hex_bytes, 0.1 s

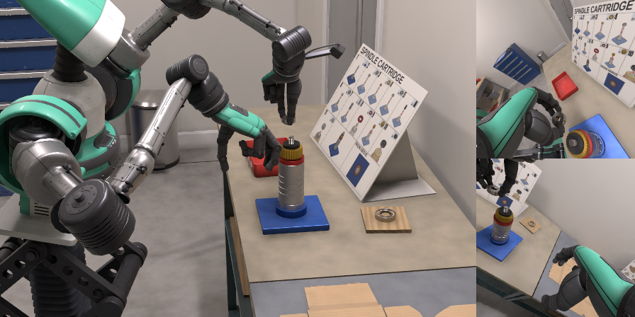R 1 636 1395, 0 100 0, 100 0 8, 68, tips 15 6 124, 24 87 126, 7 90 125, -10 40 66, -21 39 59. L 98 640 1657, 1 100 -1, 15 -1 -99, 24, tips 14 -27 124, 24 -66 125, 5 -66 125, -10 -43 56, -22 -41 51. Camera 875, -1 41 91, 100 2 0

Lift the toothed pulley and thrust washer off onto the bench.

8117FF7FB8008008005C88008578008007E98008077F18008008008008008008007F174984A7EA80E99AE8A800800800800800800800800800800800800800800800
